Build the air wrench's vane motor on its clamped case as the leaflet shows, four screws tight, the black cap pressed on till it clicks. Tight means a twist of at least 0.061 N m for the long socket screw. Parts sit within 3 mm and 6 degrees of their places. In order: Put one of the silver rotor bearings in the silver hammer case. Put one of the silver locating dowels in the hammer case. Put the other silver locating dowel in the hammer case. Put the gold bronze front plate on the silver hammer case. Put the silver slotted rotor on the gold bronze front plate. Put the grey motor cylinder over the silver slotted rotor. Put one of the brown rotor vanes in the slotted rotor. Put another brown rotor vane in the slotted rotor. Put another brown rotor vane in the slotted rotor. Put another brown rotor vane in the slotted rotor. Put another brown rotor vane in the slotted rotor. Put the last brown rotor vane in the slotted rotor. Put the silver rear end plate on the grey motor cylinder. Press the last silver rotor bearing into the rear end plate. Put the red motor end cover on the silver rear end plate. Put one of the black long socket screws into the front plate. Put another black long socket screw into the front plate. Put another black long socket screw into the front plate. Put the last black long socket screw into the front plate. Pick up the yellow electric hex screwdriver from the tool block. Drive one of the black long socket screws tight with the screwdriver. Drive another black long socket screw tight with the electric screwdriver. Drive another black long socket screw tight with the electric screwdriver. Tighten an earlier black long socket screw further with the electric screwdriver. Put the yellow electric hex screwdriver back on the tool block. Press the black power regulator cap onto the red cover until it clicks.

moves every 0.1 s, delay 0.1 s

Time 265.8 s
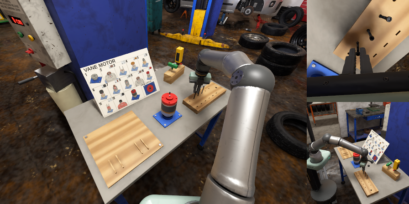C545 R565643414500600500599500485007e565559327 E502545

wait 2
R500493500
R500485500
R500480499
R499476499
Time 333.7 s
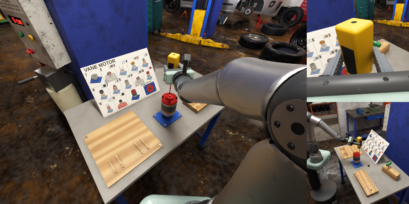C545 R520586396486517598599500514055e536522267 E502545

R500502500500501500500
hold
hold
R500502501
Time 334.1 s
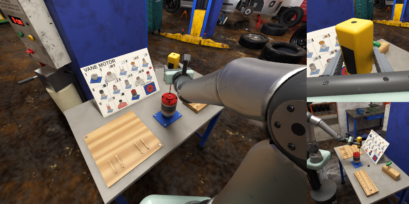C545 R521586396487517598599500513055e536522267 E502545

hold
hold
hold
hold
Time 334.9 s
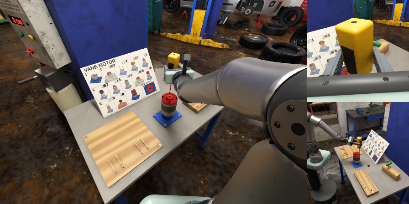C545 R521586396487517598599500513055e536522267 E502545

R500487499
R499485490
R498490481
R497494475
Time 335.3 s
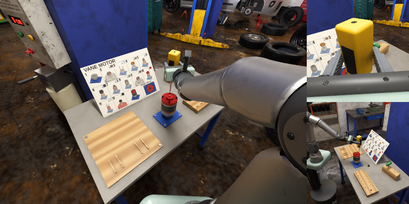C545 R520582393487517598599500513055e537521259 E502545

R497497473
R497499473
R497501476
R498505485
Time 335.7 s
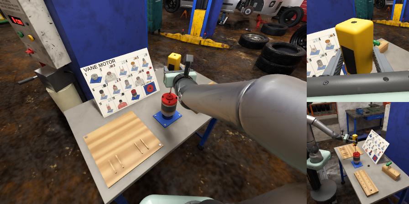C545 R519581381487517598599500513055e538522248 E502545

R499509494
R500507499
hold
R500500499
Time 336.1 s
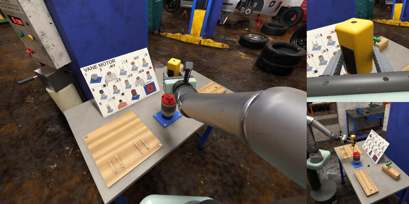C545 R519584378487517598599500513055e538522248 E502545

hold
hold
R500500500
R500502500
R500503500
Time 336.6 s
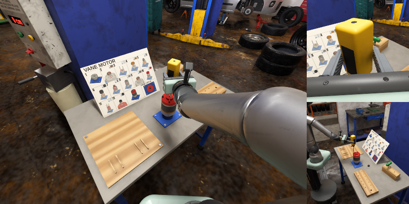C545 R519584378487517598599500513055e538522248 E502545

R500503500
R500503500
hold
hold
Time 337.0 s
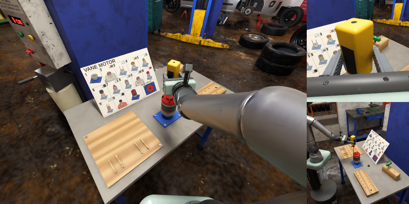C545 R518586378487517598599500513055e538522249 E502545

R500502500499500500500
R500504500
hold
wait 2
R500505500
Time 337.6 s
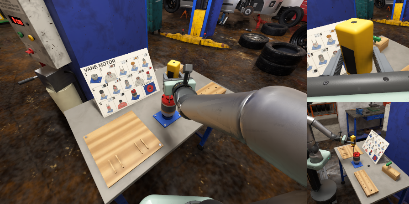C545 R518586378487517598599500513055e538522249 E502545

hold
hold
hold
hold
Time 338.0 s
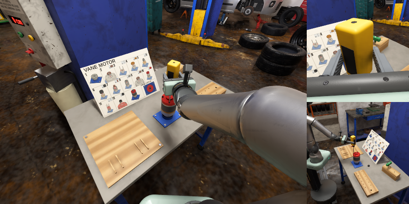C545 R518586378487517598599500513055e538522249 E502545

hold
R500505500
hold
hold
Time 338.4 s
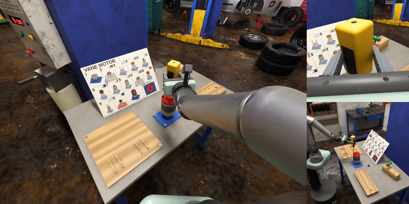C545 R519586378487517598599500513055e538522250 E502545

hold
R500505500
hold
hold
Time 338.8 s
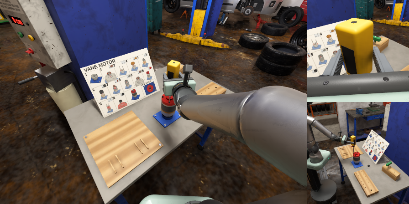C545 R519586378487517598599500513055e538522250 E502545

R500505501
hold
R500505500
R500505500
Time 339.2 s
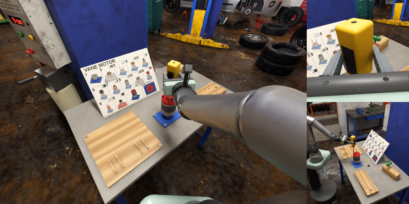C545 R519586378487517598599500513055e538522250 E502545

hold
hold
R500504500
R500502500
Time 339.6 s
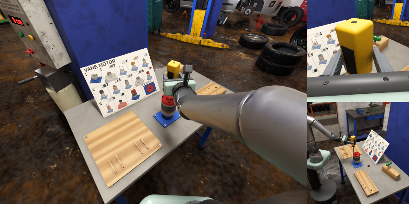C545 R519586378487517598599500513055e538522250 E502545

R500502500500500500500
hold
hold
hold
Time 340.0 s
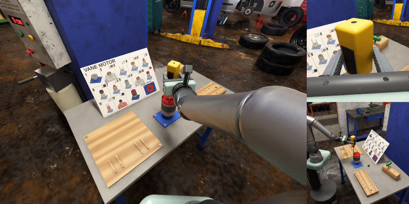C545 R519586378487517598599500513055e538522250 E502545

hold
hold
hold
hold
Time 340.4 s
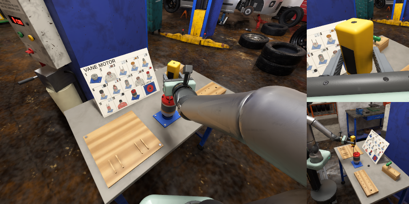C545 R519586378487517598599500513055e538522250 E502545

R500493501
R499485502
R493484508
R487491516
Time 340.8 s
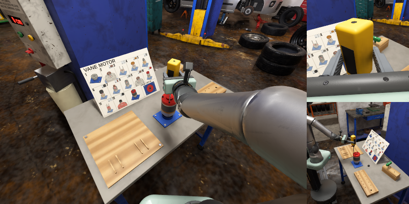C545 R518582379487517598599500513055e538522248 E502545

R483496521
R484499519
R489505512
R495509505
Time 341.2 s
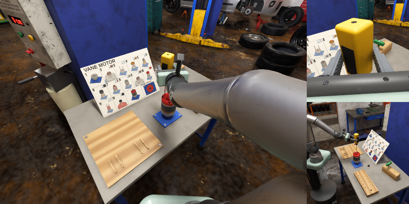C545 R512581386487517598599500513055e536521255 E502545

R499506501
hold
R500500499
hold
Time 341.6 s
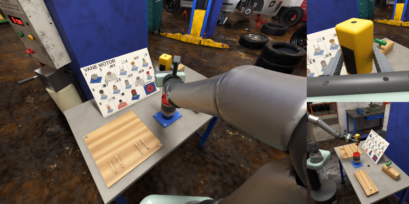C545 R511584388487517598599500513055e536521259 E502545

hold
R500500500
R500502500
R500503500
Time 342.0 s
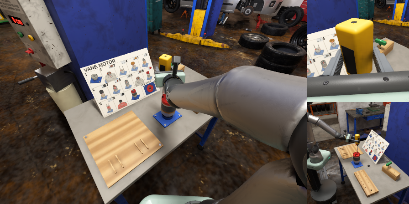C545 R511585388487517598599500513055e535521259 E502545

R500503500
R500502500
hold
hold
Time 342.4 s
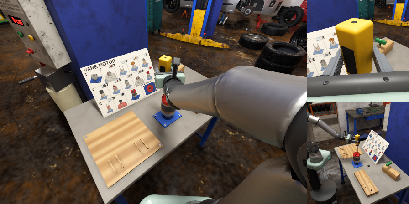C545 R511586388487517598599500513055e535521260 E502545

R500502500499500500500
R500504500
hold
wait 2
R500505500
